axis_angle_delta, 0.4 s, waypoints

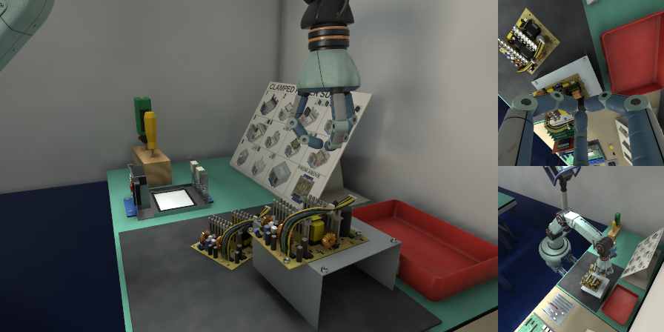R 565 -116 196, 1 -11 -99, 66 -75 9, 11, tips 0 -14 132, 12 7 132, -12 7 133. Base. Camera 247 -522 330, 39 87 -31, 91 -41 1

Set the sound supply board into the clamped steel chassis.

position: -1.4 -1.6 0.0; rotation: -0.12 0.13 0.98 34.8; gripper: 1.2; thumb: 0.0 0.0 0.0; index: -0.1 0.0 0.0; middle: 0.0 0.0 0.0
base: 0.0 0.0 0.0
